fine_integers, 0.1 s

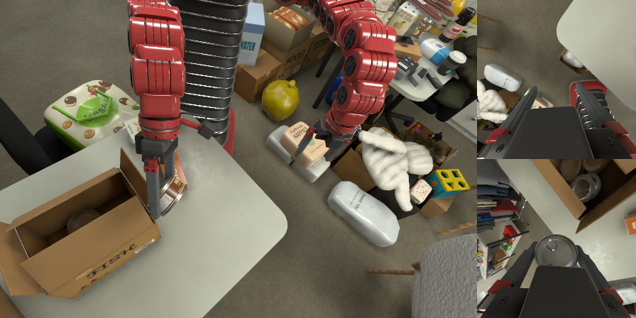R 814 3 1033, 54 6 -84, -84 12 -53, 75. L 606 375 947, 0 0 -100, 0 -100 0, 80. Camera 1006 83 1531, -52 11 -85, -5 99 16
81383,254,103338,-17660,19635,-4530,7465,60623,37484,94749,31391,11,-62,8000

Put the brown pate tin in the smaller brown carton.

81359,-3487,103430,-15763,21377,-3201,6481,60617,37474,94753,31404,10,-45,8000
